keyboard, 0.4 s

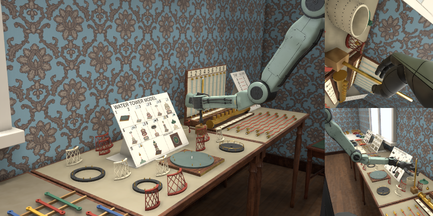R 224 404 1918, 59 18 79, -80 -1 59, 32, tips 20 30 149, 30 81 150, 8 81 150, -13 48 80. Base. Camera 1348, 0 22 98, 100 -1 0

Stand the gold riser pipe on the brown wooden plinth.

> d2 w3 x1 thumb 0 1 0 index -1 -2 0 middle 0 -2 0
